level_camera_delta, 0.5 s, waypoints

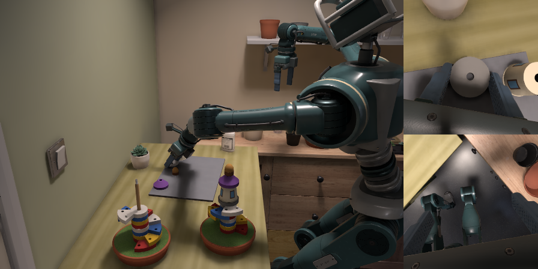R 328 351 1380, 0 100 0, 59 0 81, 110. L -122 622 1240, -48 82 32, 55 0 84, 53. Base. Camera 649, 0 38 93, 100 1 0

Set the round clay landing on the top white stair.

L496468490500491500490 B500500500
